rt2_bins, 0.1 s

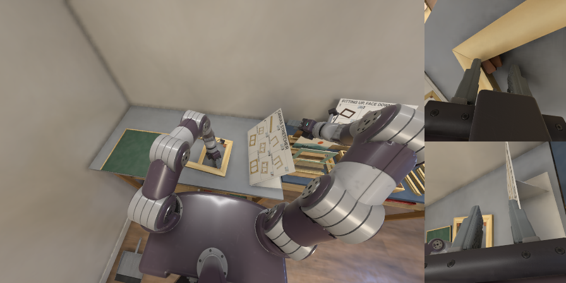R 525 -317 347, 69 39 -62, 4 -87 -50, 40. L 404 40 32, -32 -28 -90, 68 60 -43, 42. Base. Camera 13 9 879, 55 9 -83, 15 -99 0

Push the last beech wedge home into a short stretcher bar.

0 128 128 128 128 128 128 147 127 127 135 130 127 133 32 128 128 128
